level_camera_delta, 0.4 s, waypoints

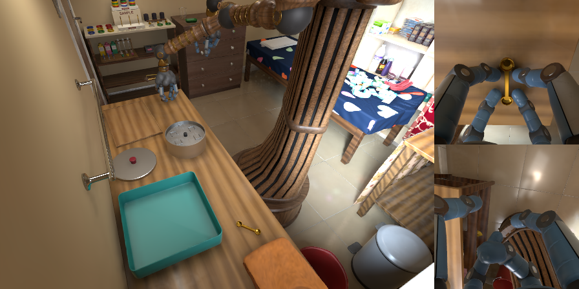R -55 578 1523, -13 99 3, 97 14 -19, 19, tips 0 -64 179, 23 0 179, 0 -26 113, -22 -1 179. L -302 780 1301, 0 100 0, -95 0 32, 33, tips 0 26 179, 26 0 179, 0 -26 178, -26 0 179. Base. Camera 798, 1 67 74, 100 -1 0

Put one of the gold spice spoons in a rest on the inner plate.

R500500500500500500499t500500500i500500500m500500500r500500500 L500501500500500500490t500494500i493500500m500506500r506500500 B500500500
